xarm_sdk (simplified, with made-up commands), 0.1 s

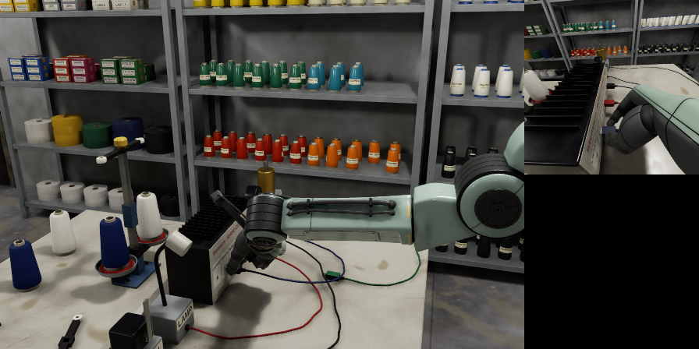R 778 -40 61, 60 -1 -80, -14 -99 -9, 2, tips 15 41 148, 21 71 151, 8 54 76, -14 51 67. Camera 316 767 599, 41 -84 -34, -90 -43 -3
arm.set_servo_cartesian([778.5, -40.0, 61.5, -173.9, -36.4, -11.5])
arm.set_gripper_position(18)
arm.move_thumb(14.8, 41.3, 147.6)
arm.move_index(21.2, 71.4, 150.7)
arm.move_middle(8.3, 54.3, 75.7)
arm.move_ring(-13.7, 51.5, 67.3)

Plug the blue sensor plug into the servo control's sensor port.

arm.set_servo_cartesian([786.1, -37.6, 60.3, -173.6, -36.5, -11.4])
arm.set_gripper_position(0)
arm.move_thumb(21.6, 62.7, 140.9)
arm.move_index(26.1, 45.2, 140.7)
arm.move_middle(8.2, 53.5, 76.3)
arm.move_ring(-13.6, 50.9, 67.7)
